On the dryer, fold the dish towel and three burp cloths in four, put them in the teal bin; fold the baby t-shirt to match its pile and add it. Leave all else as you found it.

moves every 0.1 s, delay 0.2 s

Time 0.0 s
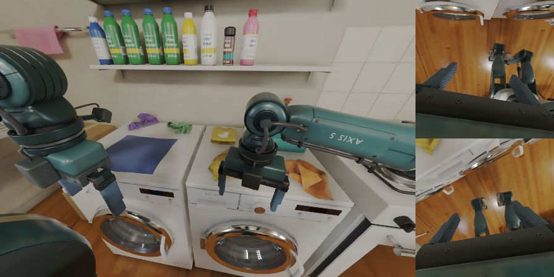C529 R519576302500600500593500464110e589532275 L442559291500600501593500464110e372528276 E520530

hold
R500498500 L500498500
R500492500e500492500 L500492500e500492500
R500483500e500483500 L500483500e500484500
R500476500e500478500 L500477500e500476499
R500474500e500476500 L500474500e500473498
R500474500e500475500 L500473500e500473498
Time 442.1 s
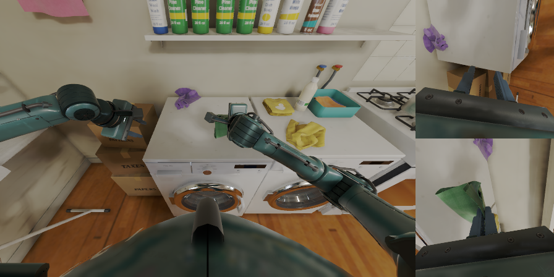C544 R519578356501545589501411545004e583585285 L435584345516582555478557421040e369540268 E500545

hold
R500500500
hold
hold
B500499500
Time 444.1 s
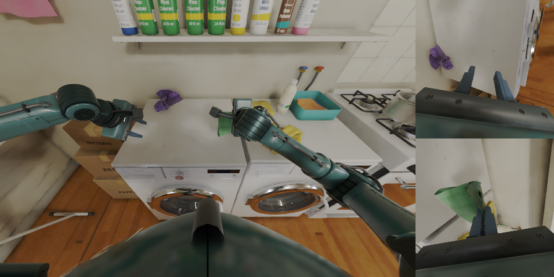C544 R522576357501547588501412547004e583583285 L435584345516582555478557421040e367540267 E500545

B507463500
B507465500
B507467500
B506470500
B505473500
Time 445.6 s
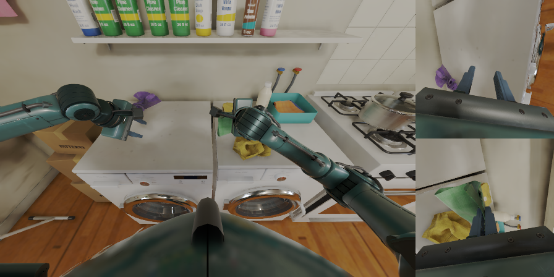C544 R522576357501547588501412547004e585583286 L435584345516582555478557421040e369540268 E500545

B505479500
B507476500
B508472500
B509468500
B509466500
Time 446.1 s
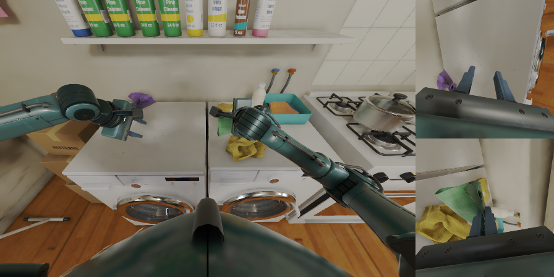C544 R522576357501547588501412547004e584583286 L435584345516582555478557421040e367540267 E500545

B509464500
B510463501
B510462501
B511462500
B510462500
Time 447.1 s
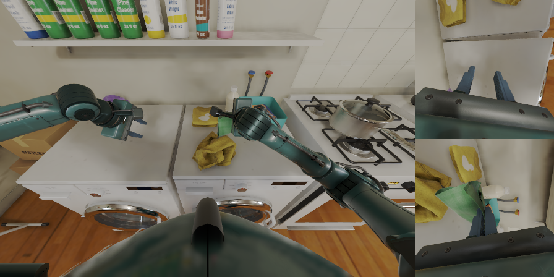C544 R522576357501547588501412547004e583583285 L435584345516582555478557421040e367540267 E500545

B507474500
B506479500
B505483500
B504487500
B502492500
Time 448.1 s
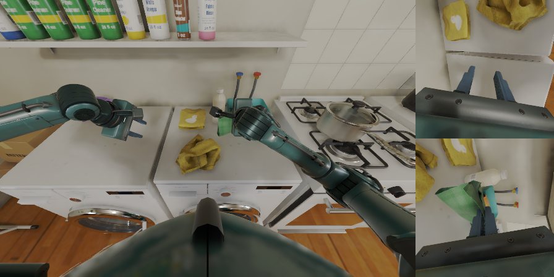C544 R522576357501547588501412547004e585583286 L435584345516582555478557421040e369540268 E500545

hold
hold
hold
hold
R504499505
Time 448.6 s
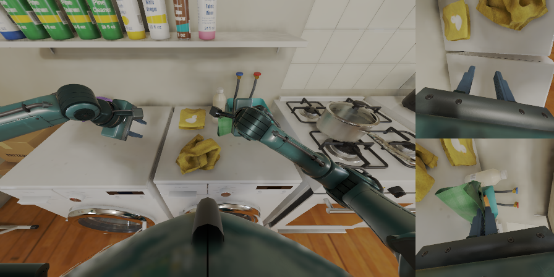C544 R522576357501547588501412547004e585583286 L435584345516582555478557421040e369540268 E500545

R508499510
R511498515
R513498517501500500500
R515497520
R517498522501500500500
R519497524
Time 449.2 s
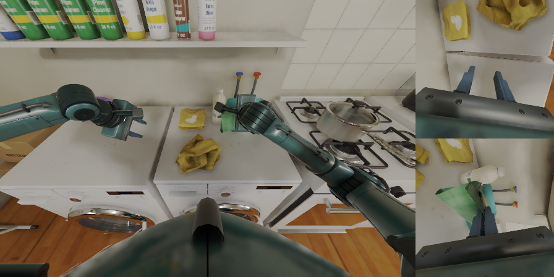C544 R526576363501547588501412547004e588582286 L435584345516582555478557421040e369540268 E500545

R520496526501500500500
R521496528
R522497529501500500500
R523496531502500500500
R523496532
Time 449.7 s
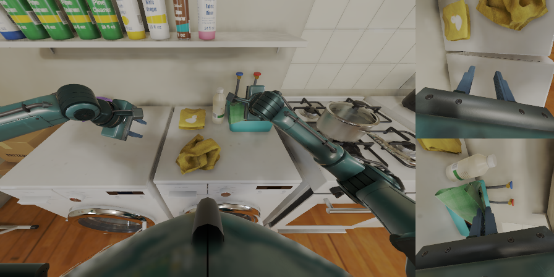C544 R536574376501546589501411546004e592578286 L435584345516582555478557421040e369540268 E500545

R518498535502500500500
R511500538503500500500
R507502540503500500500
R506501540503500501500
R505501540
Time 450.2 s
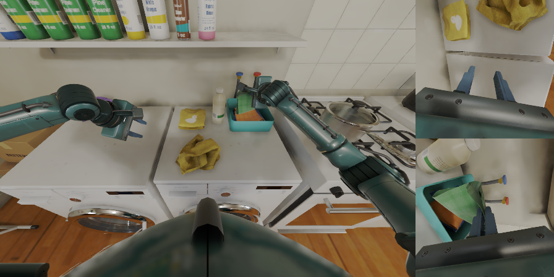C544 R547574394501543590500410543004e591574289 L435584345516582555478557421040e369540268 E500545

R505502539502500500500
R504504537503500500500
R504507535503500500500
R502513531502500500500
R500520526
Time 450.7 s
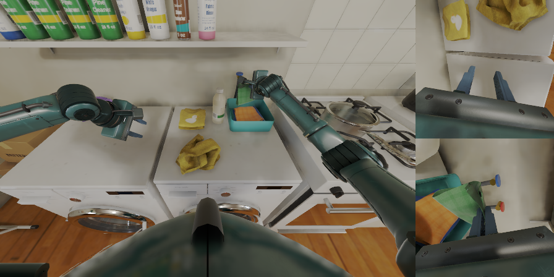C544 R550575415501539592501408539004e581569297 L435584345516582555478557421040e369540268 E500545

R498523521501500500500
R498522516
R498522510499500500500
R499521505498500500500
R499519502498500500500
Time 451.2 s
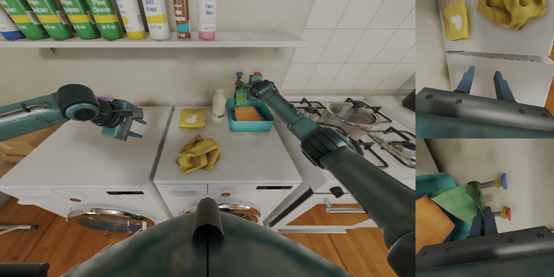C544 R551585428501537593501407537004e568564303 L435584345516582555478557421040e369540268 E500545

R500516501
R499508501499500500500
R500503500
hold
hold
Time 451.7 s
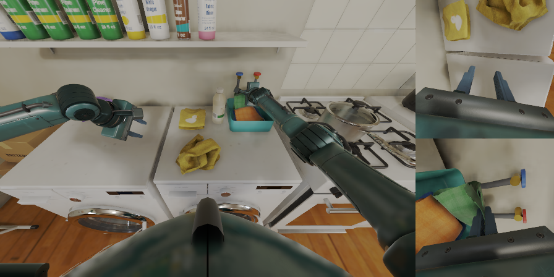C544 R551593429501539592501408539004e562563305 L435584345516582555478557421040e369540268 E500545

hold
hold
R499502498499500499500
R499504496498499498500
R500505495497499497500
R500505495497499498500
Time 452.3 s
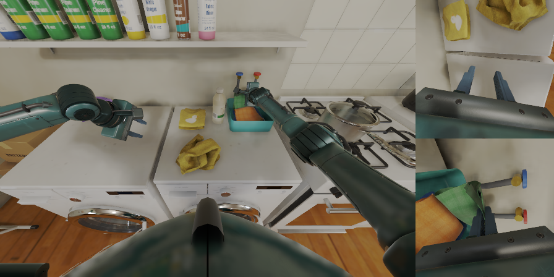C544 R550594429501540592500408540004e562563305 L435584345516582555478557421040e369540268 E500545

R500505496497499498500
R499505496498499498500
R499505496498499497500
R500505495497499498500
R500505496497499498500
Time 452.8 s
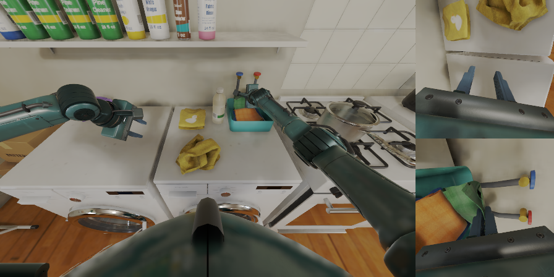C544 R550596426501544590495410544004e564565304 L435584345516582555478557421040e369540268 E500545

R500506496497499498500
R499505495498499497500
R500504495498499498500
R500505495498499498500
R499504495497498498500
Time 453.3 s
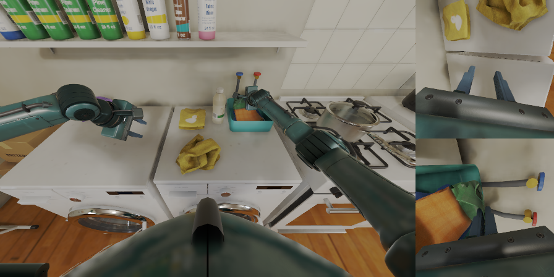C544 R550599424501548588491413548004e566566303 L435584345516582555478557421040e369540268 E500545

R500504495497498498500
R500504495498499498500
R500505495498499498500
R499504495497499498500
R500504495497499498500
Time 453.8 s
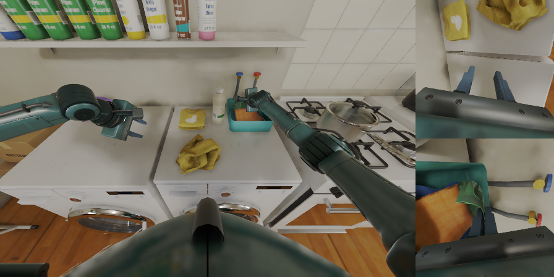C544 R550601421501551586487415551004e569568302 L435584345516582555478557421040e369540268 E500545

R500504495498499498500
R500505495498498498500
R500504495498498498500
R500504495497499498500
R500504495497499498500
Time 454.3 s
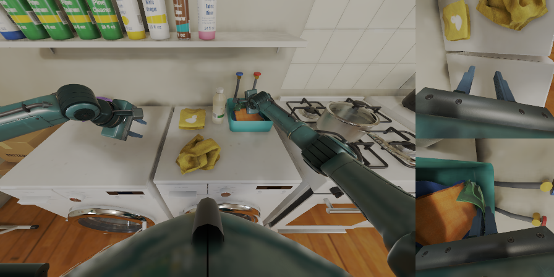C544 R550603419500555584483418554004e571569301 L435584345516582555478557421040e369540268 E500545

R500503495498499498500
R500504495498499498500
R500505495497499498500
R500505495497498498500
R500504495
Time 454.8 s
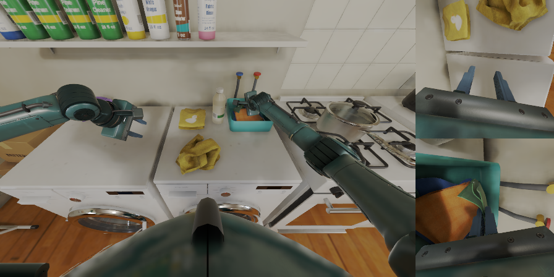C544 R550605416501558581479421557004e573569300 L435584345516582555478557421040e369540268 E500545

R501504495498500500500
R501504495497501500500
R501504495497501501500
R501504495497501501500
R501504495497501501500
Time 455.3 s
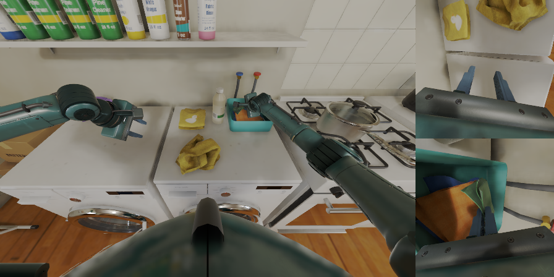C544 R550607413501562579478423560004e574570299 L435584345516582555478557421040e369540268 E500545

R501504495497501501500
R501504495497501501500
R501504495497501501500
R501504495497501501500
R501504495497500501500
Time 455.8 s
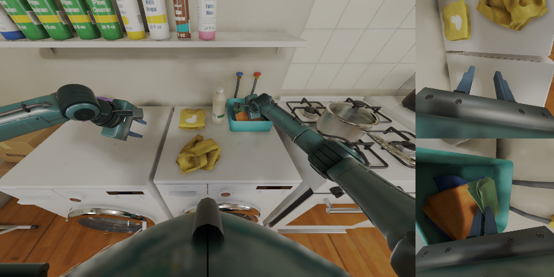C544 R551610411501566576481426564004e575571298 L435584345516582555478557421040e369540268 E500545

R501504495497501501500
R502504495497502502500
R502504496497502502500
R503504496497502502500
R503504495497502503500
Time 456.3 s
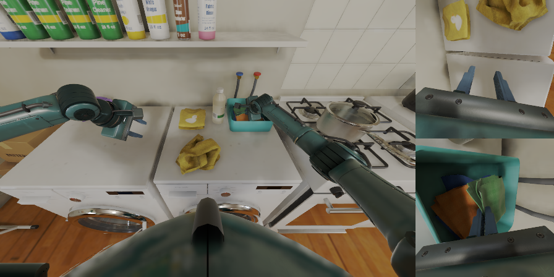C544 R551611408501569572484429568004e576572298 L435584345516582555478557421040e369540268 E500545

R503503495498503503500
R504503496498503503500
R504503497498503502500
R503504497498503502500
R502503497498502502500
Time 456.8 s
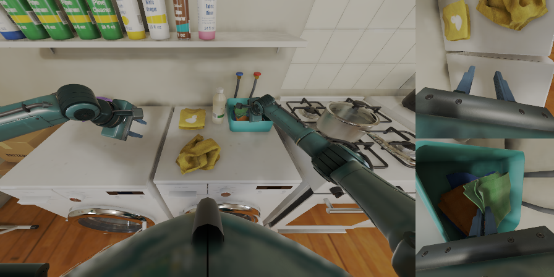C544 R553614406501572569491431572004e577572297 L435584345516582555478557421040e369540268 E500545

hold
hold
hold
hold
R499498501500500500510
R499497502501500500516
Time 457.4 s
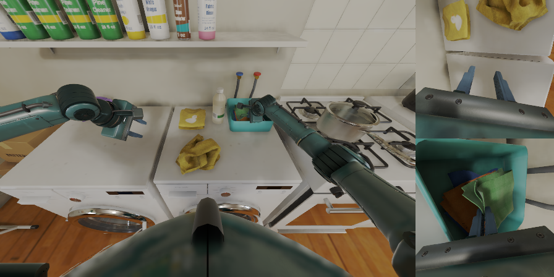C544 R554614405501573568494432573004e578573296 L435584345516582555478557421040e369540268 E500545

R499496502
R500496501500500500500
R500494497498501501500
R500492492497501502500
R500490490496502502500
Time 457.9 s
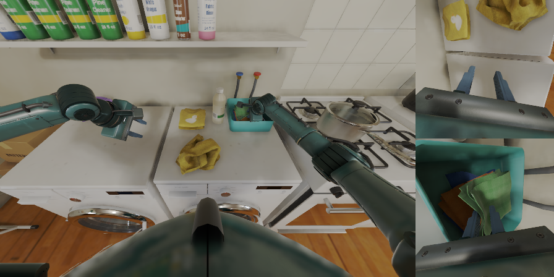C544 R554613405501573568494432573020e578572297 L435584345516582555478557421040e369540268 E500545

R501491490496502502503
R500490491496502502500
R500491491496502502500
hold
R501499498
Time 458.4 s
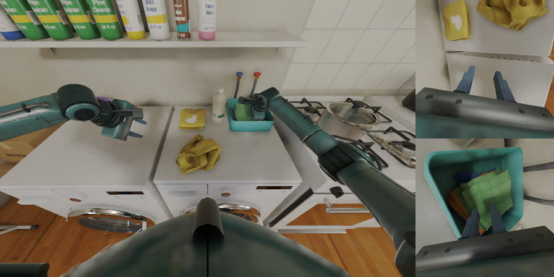C544 R553608400500578563499437578023e581571296 L435584345516582555478557421040e369540268 E500545

hold
R500500500
hold
hold
hold
R499499501
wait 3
R500494498 L502500503500494497500
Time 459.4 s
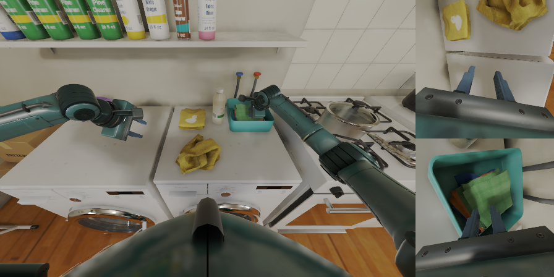C544 R553607400500578562500438578023e581571296 L435584345516582555478557421040e369540268 E500545

R500488496500500500504 L503500507499489493500
R500484495 L504500509499487491500
R500484495499501500503 L504500508499486491500
R500484495 L504499508499486492500
R499485495 L504499509500486492500
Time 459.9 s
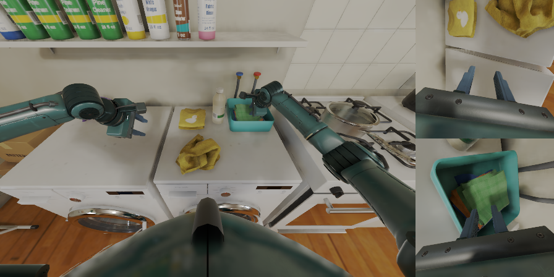C544 R553602398501578562501438578030e583570296 L437584348515581556495558418040e370541270 E500545

R499489493 L506501510500486491500
R499492491501500500500e510498496 L507503510499486491500
R498494490 L508502511499485491500
R497494490502500500504 L508502512499485491500
R498494491 L508502512499485490500
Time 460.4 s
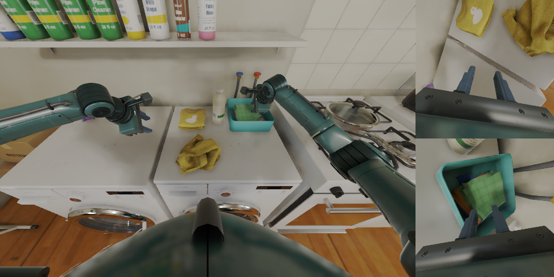C544 R553596395501578562501438578030e586568295 L439584353514580559523555420040e373542274 E500545

R498494491501500500500 L508503511499485490500
R498494491501499500500 L508502511500485491500
R498495490502500500500 L508503511500485491503
R498494490 L508502512499485491500e511502513
R497494491501500500503 L508502512499485491500e510501512
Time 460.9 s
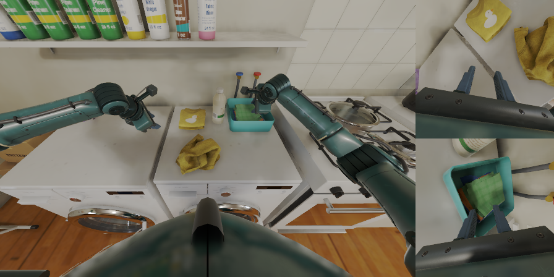C544 R552592390501576565501435576034e590569293 L444585359510578561556546431040e377545281 E500545

R498494491501499500500 L508502511500486491500
R498494491501500500504 L508503511499486490500
R498494491502500500500 L508502511499485490500
R497494491 L508502511499485491500
R498495490501500500500 L508503511499485491500
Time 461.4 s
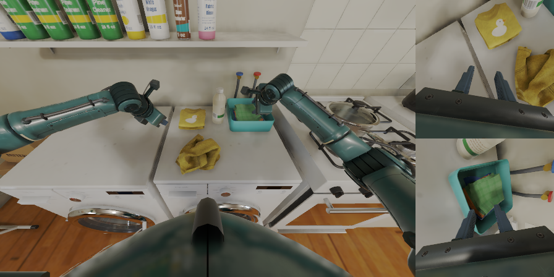C544 R550588385501575567501433575039e593569291 L448586365508578562579533449043e383547287 E500545

R497494490501500500503 L508503512499485491500
R498494491502500500500 L508503511500485491500
R498494491 L508503511500485491500
R498494490501500500500 L508502511499485491500
R497494490501500500500 L508502511499485490500
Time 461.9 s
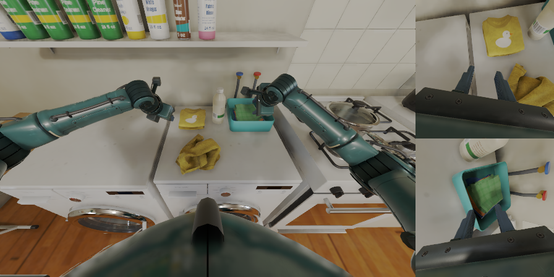C544 R549585380501572569501431572042e595570288 L452588371504578562595517473043e389550292 E500545

R498494491502500500500 L508503511499486490500
R498495492501500500503 L507503510500487492500
R499497495 L505501507500491495500
R499498498500500500500
hold
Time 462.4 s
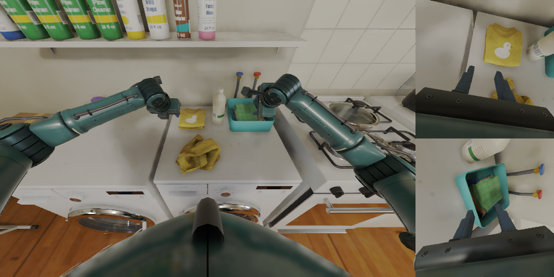C544 R548582375501571570501430571045e597570287 L456590377500579562600501498043e397554297 E500545

hold
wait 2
B500501500
B499505500
R500500500 B498510500
B497515500
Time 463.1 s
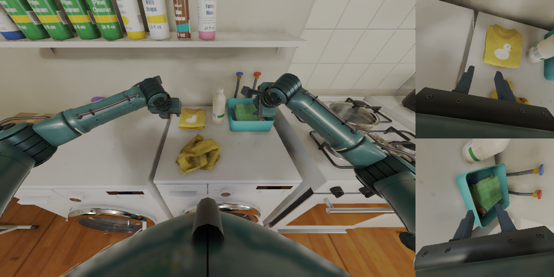C544 R548582375501571571501429571045e597570287 L457589377500579562600500499043e398554297 E500545

B496520500
B494524500
B493528500
B493531501
B493534501
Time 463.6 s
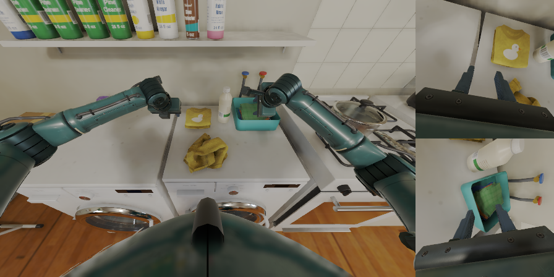C544 R548582375501571570501430571045e599570287 L457590377500579562600500499043e399554298 E500545

B493536500
B492537500
B492538500
B492538500
B492537500
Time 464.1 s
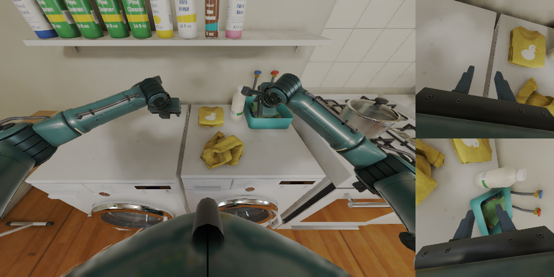C544 R548582375501571570501430571045e599570287 L457589377500579562600500499043e400554298 E500545

B492535501
B493533501
L500500500 B493530500
B494527500
B495523500
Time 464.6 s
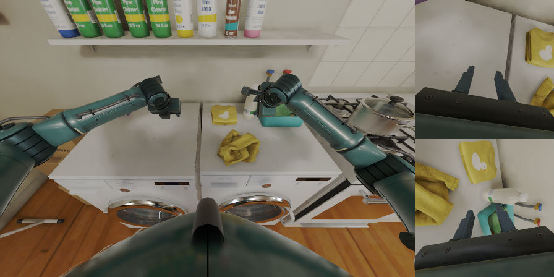C544 R548582375501571571501429571045e599570287 L457589377500579562600500499043e399554298 E500545

B496518500
B497513500
B498508500
hold
B500503500
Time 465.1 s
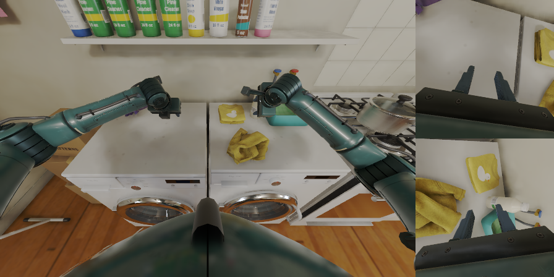C544 R548582375501571571501429571045e598570287 L457590377500579562600500499043e398554297 E500545

B501508500
B501514500
B500519500
B500524500
B501529500
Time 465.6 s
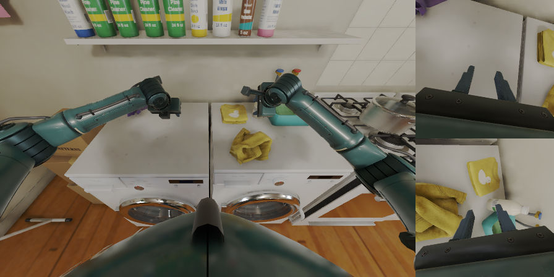C544 R548582375501571570501430571045e598570287 L457590377500579562600500499043e399554297 E500545

B501532501
B501534501
B501536500
B501537500
B501537500
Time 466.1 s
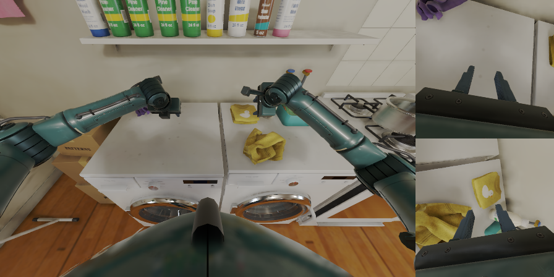C544 R548582375501571571501429571045e599570287 L457589377500579562600500499043e399554297 E500545

B501536500
B501534500
B500531501
B500528501
B501524500
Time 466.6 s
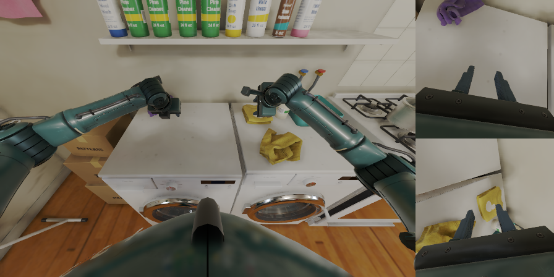C544 R548582375501571570501430571045e599570287 L457590377500579562600500499043e399554297 E500545

B501519500
B500514500
B500508500
B501504500
B503505500
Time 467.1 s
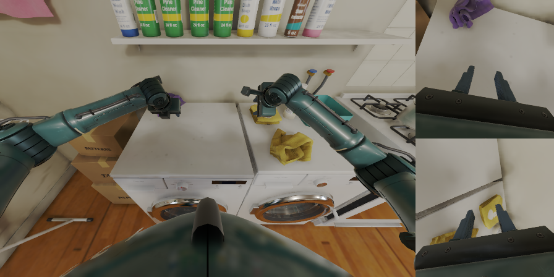C544 R548582375501571570501430571045e598570287 L457590377500579562600500499043e398554297 E500545

B506512500
B510520500
B514527500
B517531500
B518533500
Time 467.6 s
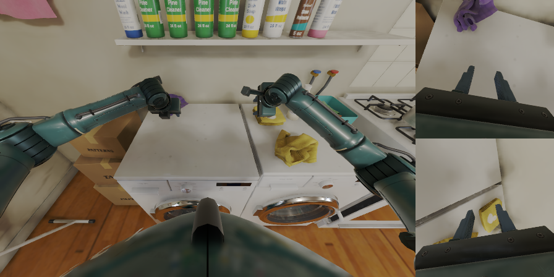C544 R548582375501571571501429571045e599570286 L457589377500579562600500499043e399554297 E500545

B517533500
B516531500
B513526500
B510520500
B506512499
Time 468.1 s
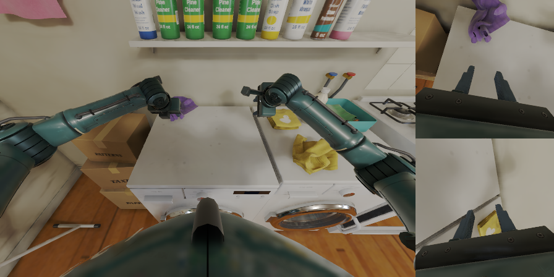C544 R548582375501571570501430571045e599570286 L457590377500579562600500499043e399554296 E500545

hold
hold
hold
hold
hold
